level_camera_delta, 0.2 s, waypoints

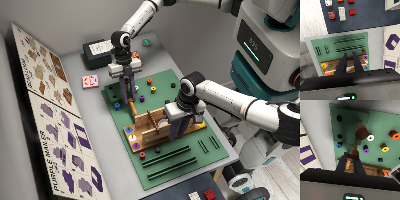R -86 1048 856, 11 90 -42, 92 7 39, 25. L 91 957 615, -14 99 -6, -91 -15 -39, 22. Base. Camera 1114, 0 78 63, 100 0 0

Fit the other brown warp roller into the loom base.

R502506495497499499488 L500500500 B500500500
